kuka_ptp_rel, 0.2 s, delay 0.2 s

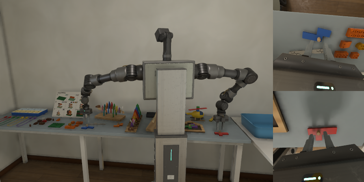R joints 56 85 -121 122 -30 -32 107, 178 -483 790, 0 0 -100, 4 -100 0, 33. L joints 59 71 -94 55 -57 10 59, 374 714 812, 0 0 -100, 32 95 0, 33. Torso joints 813. Base. Camera -1293 215 1450, 98 1 -21, 0 -100 -2

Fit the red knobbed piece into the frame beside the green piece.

R: PTP_REL {A1 -0.47, A2 -0.56, A3 -0.10, A4 -0.72, A5 0.69, A6 0.18, A7 -0.17}
